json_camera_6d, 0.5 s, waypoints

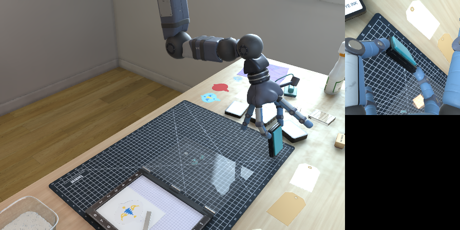R 303 39 909, 34 91 23, -67 41 -62, 61, tips 0 -38 147, 106 0 136, 0 39 146, -106 0 137. Base. Camera 634, 1 -83 -56
{"arm": {"position": [0.303, 0.039, 0.909], "rotation": [0.657, -0.061, -0.752, -0.671, 0.408, -0.619], "gripper": 0.061, "thumb": [0.000, -0.038, 0.147], "index": [0.106, 0.000, 0.136], "middle": [0.000, 0.039, 0.146], "ring": [-0.106, 0.000, 0.137]}, "base": [0.000, 0.000, 0.000]}

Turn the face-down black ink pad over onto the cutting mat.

{"arm": {"position": [0.268, 0.039, 0.946], "rotation": [0.629, -0.128, -0.767, -0.672, 0.408, -0.618], "gripper": 0.047, "thumb": [0.000, -0.034, 0.146], "index": [0.100, 0.000, 0.140], "middle": [0.000, 0.033, 0.145], "ring": [-0.106, 0.000, 0.136]}, "base": [0.000, 0.000, 0.000]}
